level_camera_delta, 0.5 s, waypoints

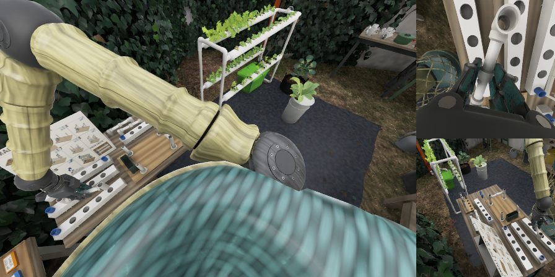R -608 711 156, -1 100 0, -38 -1 92, 28. Base. Camera 852, 0 83 55, 100 0 0

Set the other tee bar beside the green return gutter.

R578466571499566500472 B500500500
